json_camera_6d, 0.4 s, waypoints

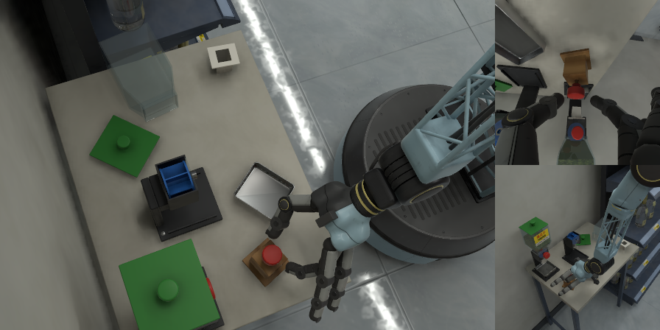R 71 150 964, -66 51 56, 45 86 -26, 47, tips 0 -37 176, 30 124 157, 0 34 178, -30 124 157. Camera 1075, 8 -32 -94
{"arm": {"position": [0.071, 0.150, 0.964], "rotation": [0.607, -0.080, 0.791, 0.449, 0.856, -0.258], "gripper": 0.047, "thumb": [0.000, -0.037, 0.176], "index": [0.030, 0.124, 0.157], "middle": [0.000, 0.034, 0.178], "ring": [-0.030, 0.124, 0.157]}}

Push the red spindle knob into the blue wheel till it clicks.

{"arm": {"position": [0.050, 0.163, 0.979], "rotation": [0.607, -0.080, 0.791, 0.450, 0.855, -0.258], "gripper": 0.038, "thumb": [0.000, -0.032, 0.176], "index": [0.030, 0.125, 0.156], "middle": [0.000, 0.030, 0.178], "ring": [-0.030, 0.125, 0.157]}}
